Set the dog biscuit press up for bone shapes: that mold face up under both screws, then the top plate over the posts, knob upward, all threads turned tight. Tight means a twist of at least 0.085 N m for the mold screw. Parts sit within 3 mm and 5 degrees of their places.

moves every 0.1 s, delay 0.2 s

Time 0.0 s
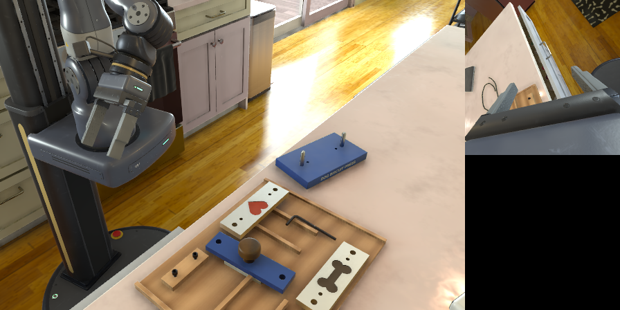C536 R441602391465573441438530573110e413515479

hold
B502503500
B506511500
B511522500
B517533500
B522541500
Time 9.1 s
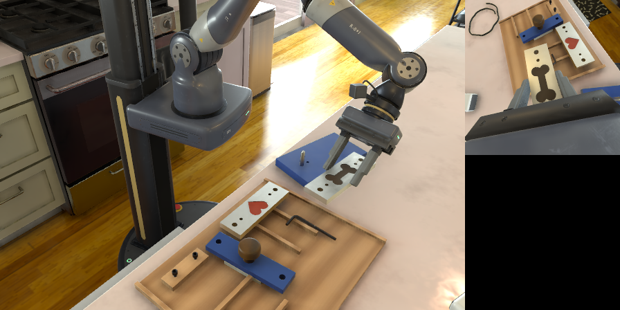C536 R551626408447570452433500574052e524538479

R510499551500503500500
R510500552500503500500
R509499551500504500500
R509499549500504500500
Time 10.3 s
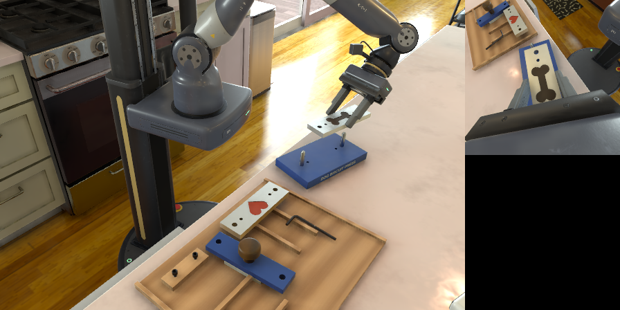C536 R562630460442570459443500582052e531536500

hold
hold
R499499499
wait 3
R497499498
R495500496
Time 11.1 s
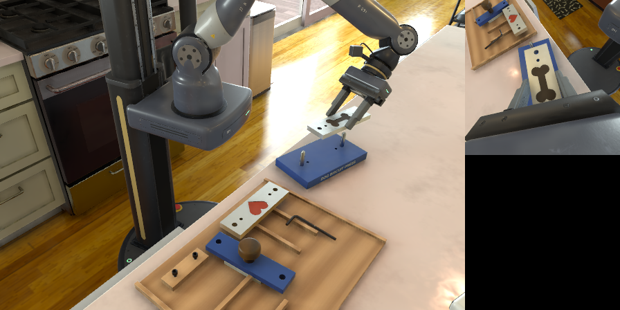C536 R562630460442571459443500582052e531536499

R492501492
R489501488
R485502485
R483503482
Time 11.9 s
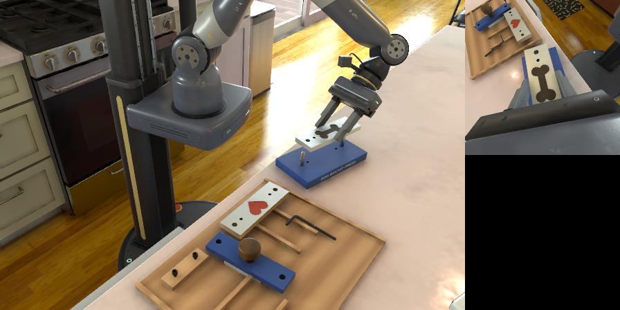C536 R553633449442571460443500582052e528535494

R497499498
hold
hold
R499498500
R499499500
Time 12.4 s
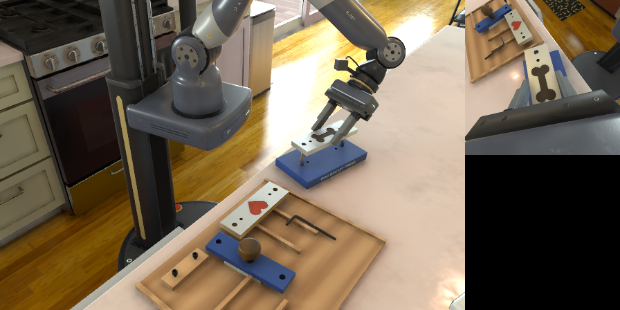C536 R551633448442571459443500582052e527535494

R499501500500499499500
R499503500
R499504501
R499505501
R499504500
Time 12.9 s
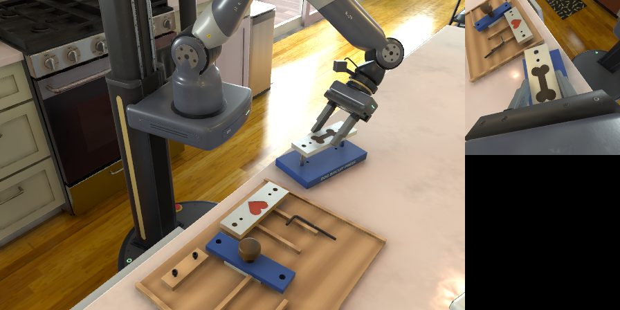C536 R551635448443571459442500581052e527535494

R499504500
R499505500
R499505500
R499504500
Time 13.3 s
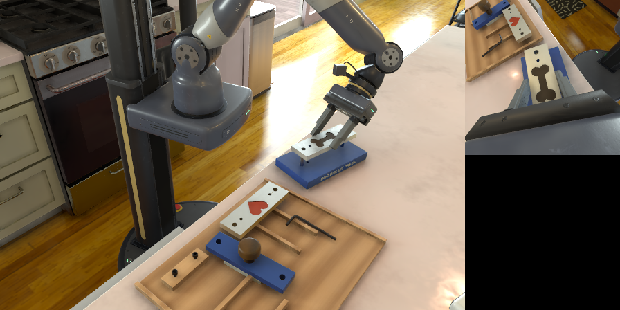C536 R551637448443571459442500581052e529536493

R499504500
R499504500
R499504500
R499505500
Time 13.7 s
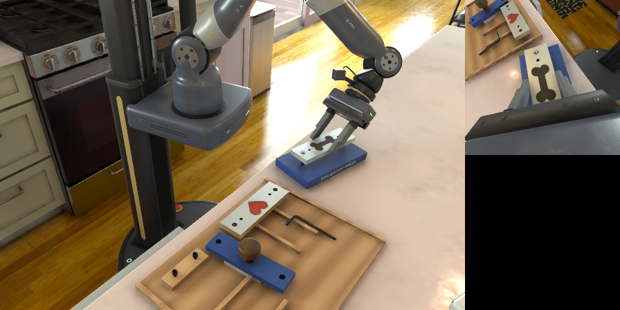C536 R551640448443571459442500581052e530537493

R499505500
R499504500
R499504500
R499504500
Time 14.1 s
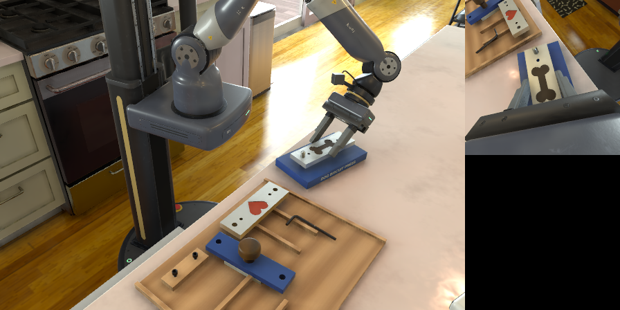C536 R551642448443571459442500581052e531538492

R499504500
R499504500
R499504500
R499504500
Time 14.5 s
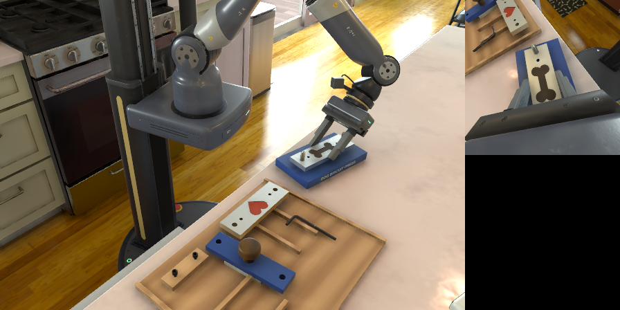C536 R551645448443571459442500581052e533540492

R499505500
R499499500500500500500
hold
hold
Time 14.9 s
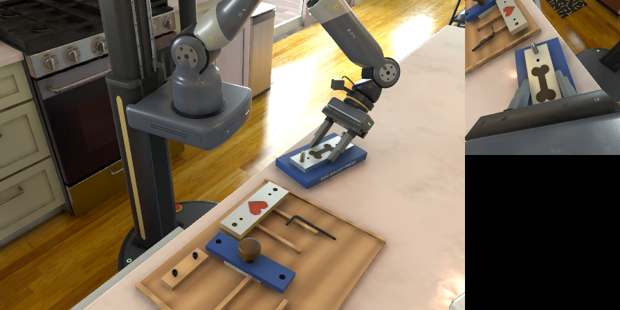C536 R551645448442570459442500581052e533540492

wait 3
R499500500500500499514
hold
hold
R498499499
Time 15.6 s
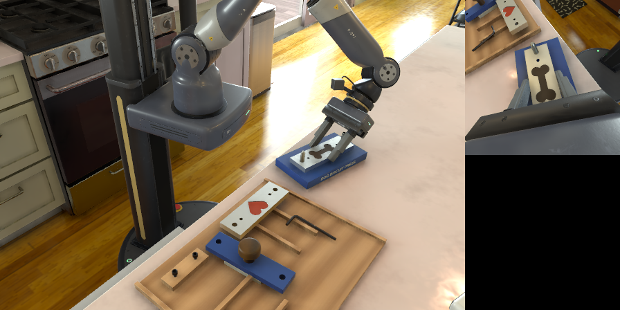C536 R551645448443571459442500581060e533540492

hold
R499496500
R499492500
R499483500501500499500
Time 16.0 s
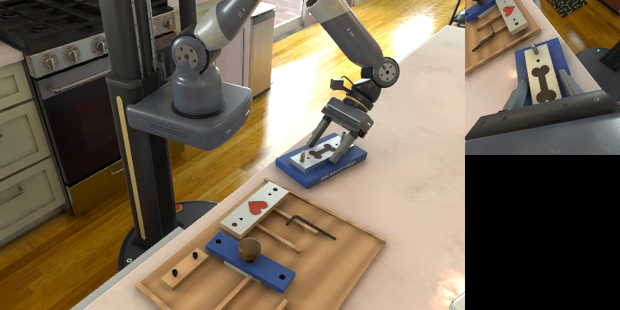C536 R551645448443571459442500581066e532539492

R499474500501500499461
R494468494502500497500
R486467486503501495500
R476477476504501493500
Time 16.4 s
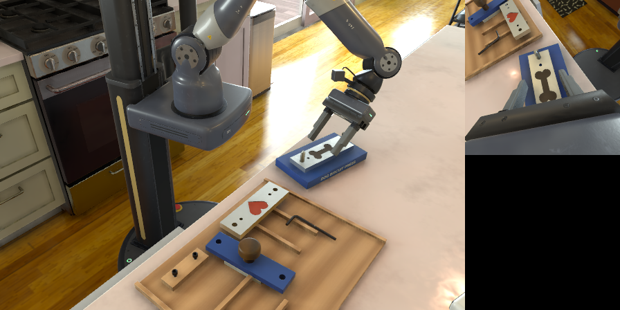C536 R551636447444572460442500581056e526534493

R469492468505501492500
R466500464506501492500
R465501463506501492500
R466501464505500492500
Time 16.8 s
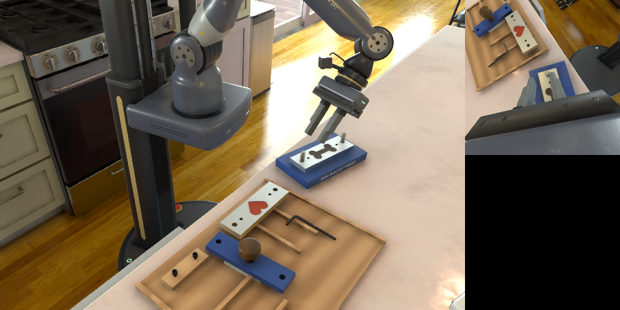C536 R540629436452581466443501582027e512527489

R466501463505500491500
R467501464505501491500
R466501463505501492500
R467501464505500492500
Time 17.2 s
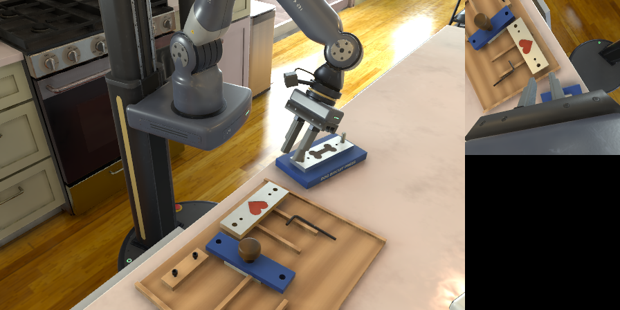C536 R525629419463589474444501583027e501524483

R467501463505500492500
R467500464505501492500
R467500464505501491500
R467501465505500492500
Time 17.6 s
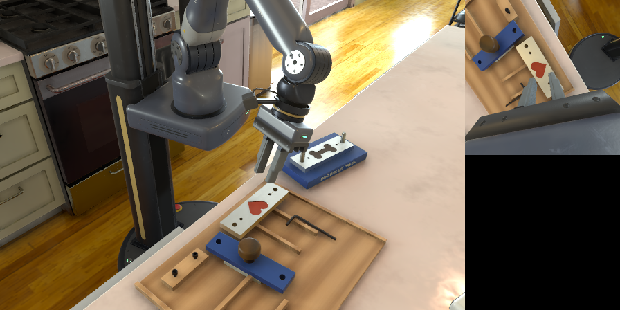C536 R510630403474595482445501583027e493526474

R467501464505500492500
R467500463506501492500
R467500464506501492500
R468504466505501492500
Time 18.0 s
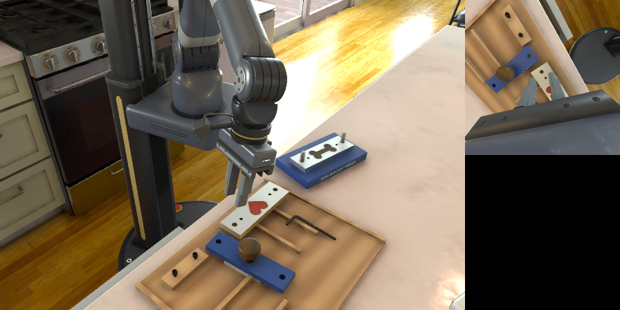C536 R495631387486599490446501584027e485531462

R471509469504500492500
R480518478503500494500
R492526491502500497500
R499524499501500499500
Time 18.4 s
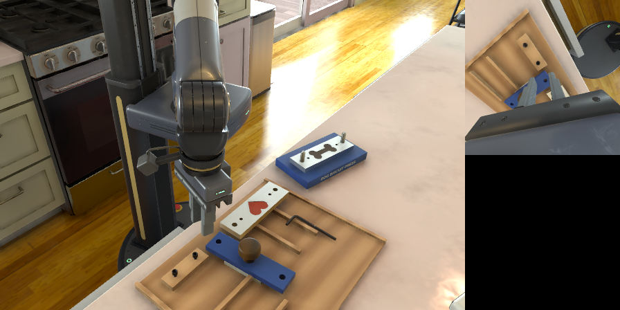C536 R482634372499600498446501584027e477541449

R501516501
R500508501
hold
hold
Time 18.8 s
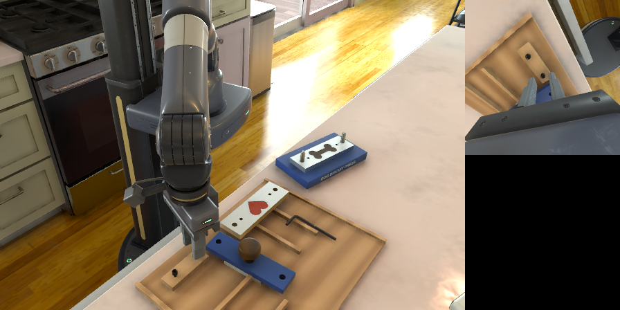C536 R481643371500600500446500584027e477545446

R500499501500500499500
hold
R500500501500500500491
R501501501
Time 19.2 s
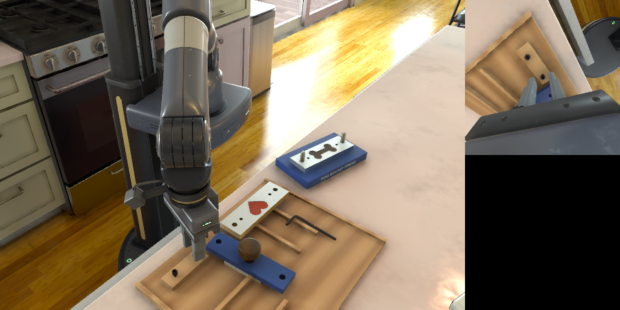C536 R480643371501600500447500584027e477545446

R501503501
R501506501500501500500
R500507501
R500506501
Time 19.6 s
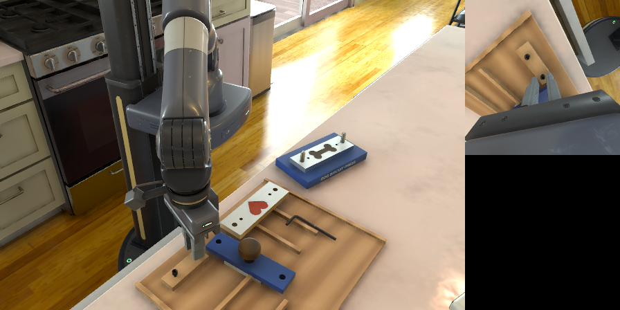C536 R481644371501600500447500585018e477546445

R500503501
hold
R500500501499500501482
hold
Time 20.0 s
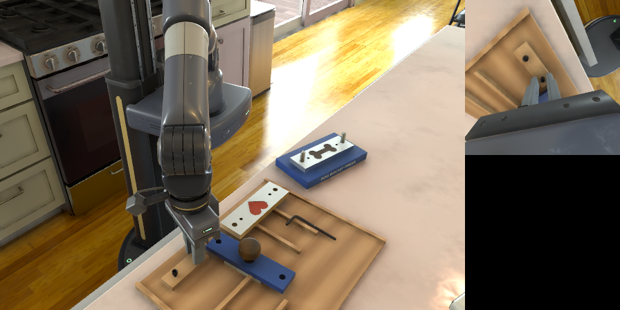C536 R481647371501600500447500585018e477546445

R500499501500500500500
hold
hold
hold
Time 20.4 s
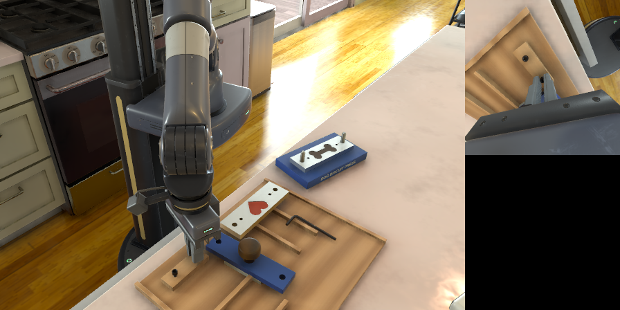C536 R481647371500600500447500585009e477546445

hold
hold
R501499501
R501499502
R501499502
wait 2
R501495502
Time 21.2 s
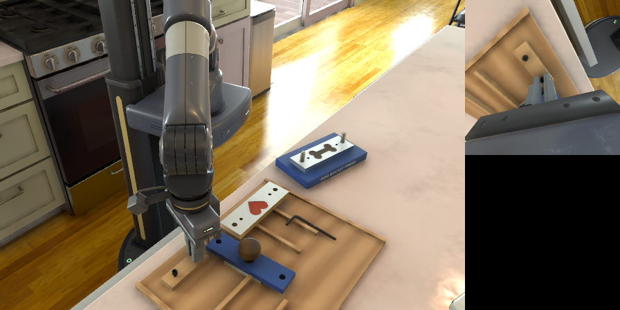C536 R481647372500600500447500585008e477546445

R501488502
R500477501
R501468502
R508462509
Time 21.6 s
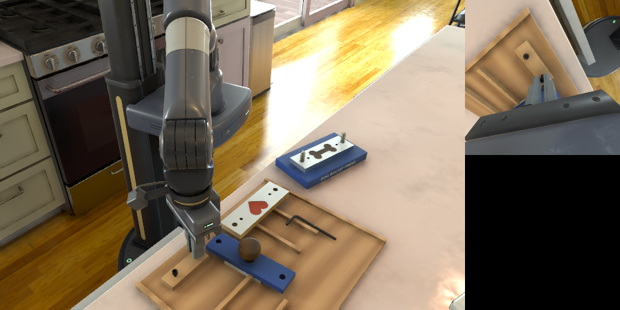C536 R481642372500600500447500585008e477544447

R517463519500499500500
R526477529
R533491536
R537499539
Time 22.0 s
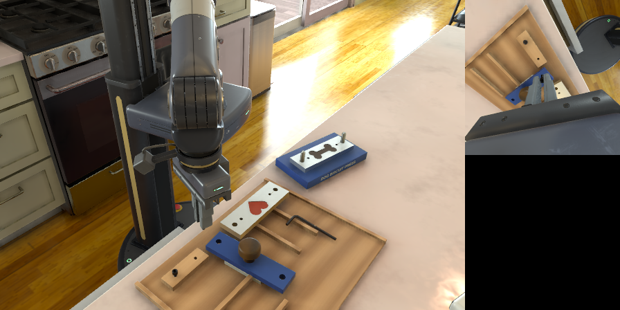C536 R488628379500600500447501585008e480535457

R537500540500499500500
R537499540
R537499539
R537499539501499499500
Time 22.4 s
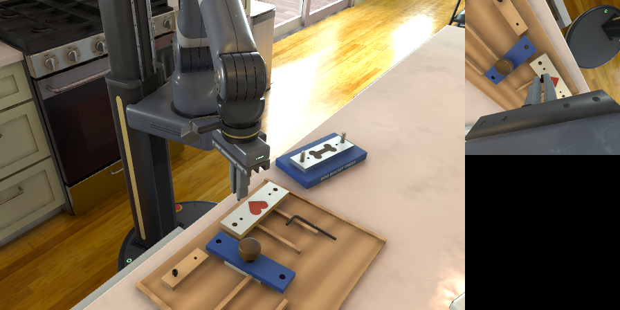C536 R505627396500600499446501584008e486528468

R536499539
R537499539
R537500539500499500500
R536500539
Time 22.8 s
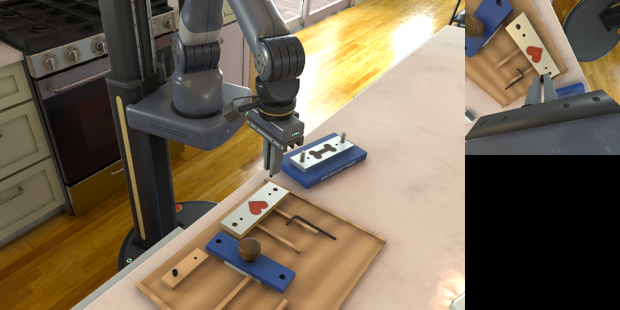C536 R522627413501600500445501584008e491524478

R537499539
R537499538
R537500539501499500500
R537499540
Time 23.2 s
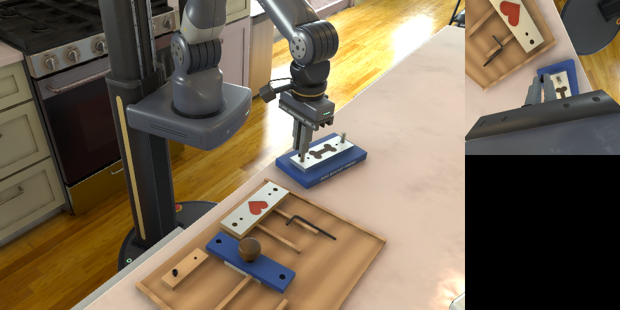C536 R538627430500600499444501583008e495522486

R537499539
R536499538500499499500
R535501536
R526510528
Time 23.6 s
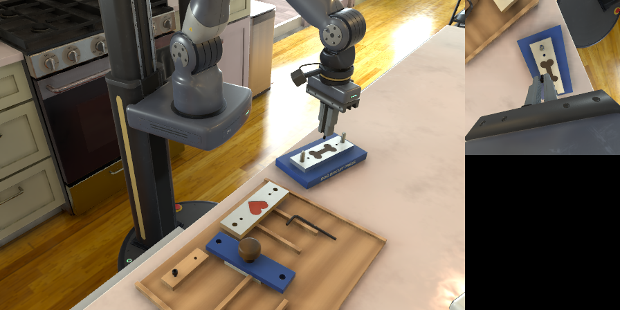C536 R555627447500600499443501582008e500521492

R517519518
R507518507
R501513502
R499506500
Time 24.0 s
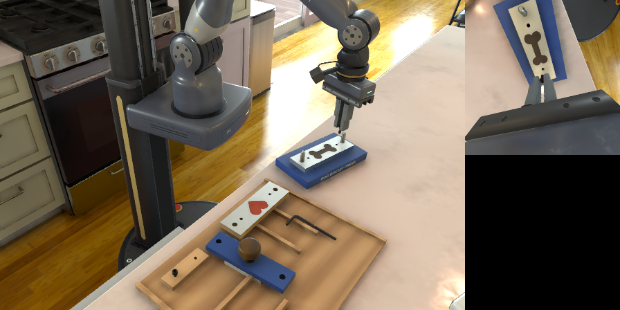C536 R564633456501600500443501582008e507523493

hold
hold
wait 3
R499499499
hold
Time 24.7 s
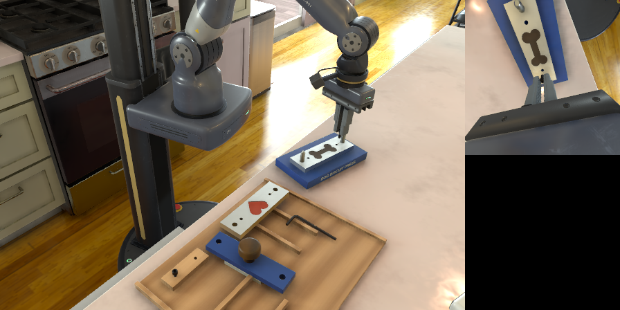C536 R564635456501600500443501582008e507524492

hold
R499500500
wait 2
R499502500
R498504500500499501500
R498505500
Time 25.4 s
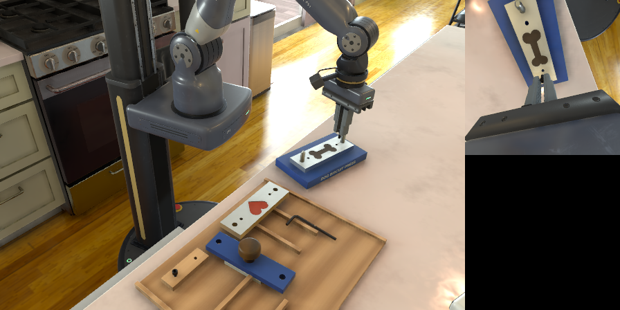C536 R563635456501600500443501582008e508524492

R498505500
R498506500
R499505500
R499505500
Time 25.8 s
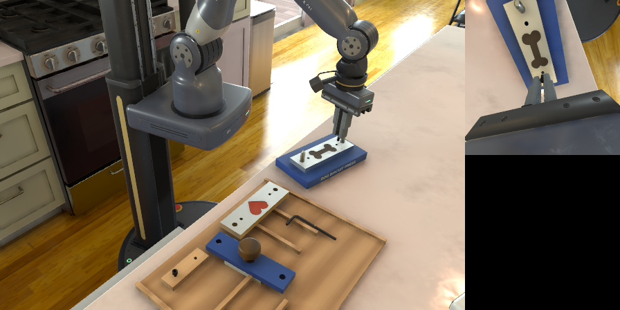C536 R563638456500600500442500582008e509525491

R499505500
R499505500
R499505501
R499505501
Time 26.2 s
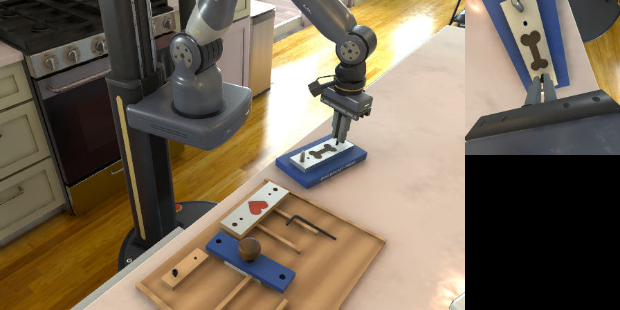C536 R563640456500600500442500582008e510525490

R499505500
R499505500
R499505500
R499505500
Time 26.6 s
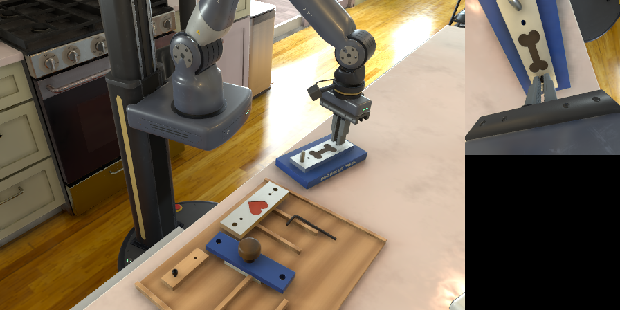C536 R563643456500600500442500582008e511526490

R499500500
hold
hold
hold
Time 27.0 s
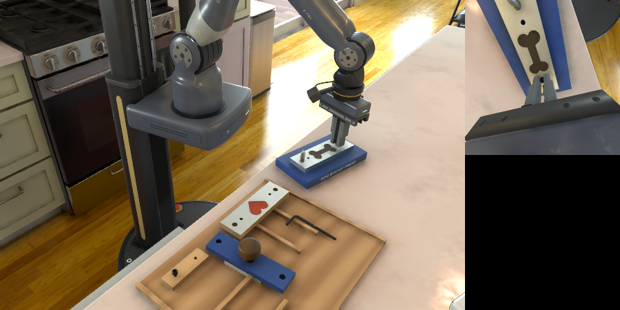C536 R563643456500600500442500582008e511526489

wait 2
R499500500501502500500
R499500500501517500500
R499500500500533501500
R499500500500540501500
R499499500500534500510
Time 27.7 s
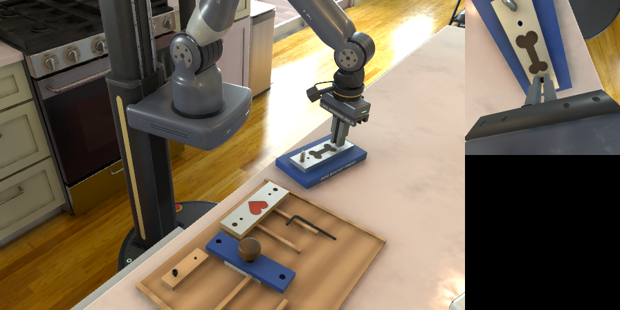C536 R563643456500600500457500590008e511526489

R499499500500500500505
R500499500501465500500
R500499500501448499500
R500499500500444499500
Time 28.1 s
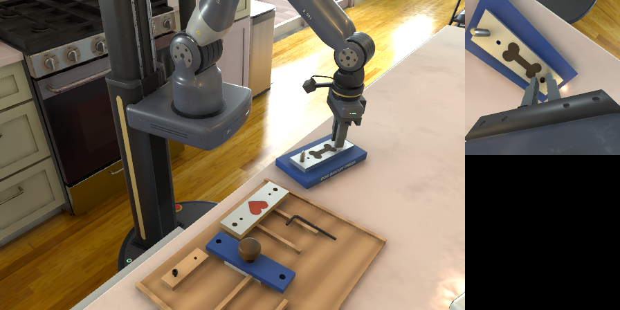C536 R563643456500600500477500597014e511526489

R499499500500445499500
R499499500500452499494
R499499499500492500500
R500499499500532501500
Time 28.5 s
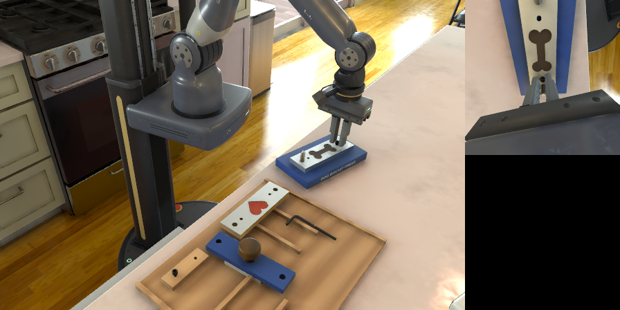C536 R563643456500600501413499550010e511526489

R500499499499551501500
R500499499499556500497
R500499500499556500500
R499499500500547500505
